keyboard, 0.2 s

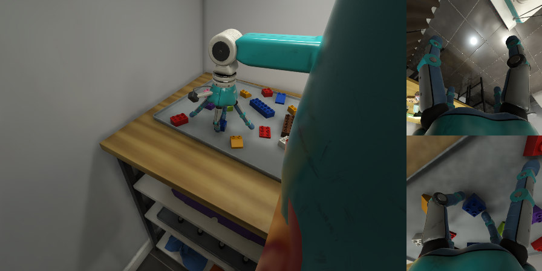R 52 349 477, -1 100 0, 32 1 95, 46, tips 0 -30 123, 92 0 113, 0 30 123, -92 0 113. L -295 188 -512, 0 100 0, 53 0 85, 126, tips 0 73 123, 73 0 123, 0 -73 123, -73 0 123. Base. Head -58 40. Camera 373, 0 64 77, 100 0 0

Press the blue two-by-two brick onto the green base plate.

R> x6 thumb 0 4 1 index 1 0 -1 middle 0 -3 0 ring -1 0 -1
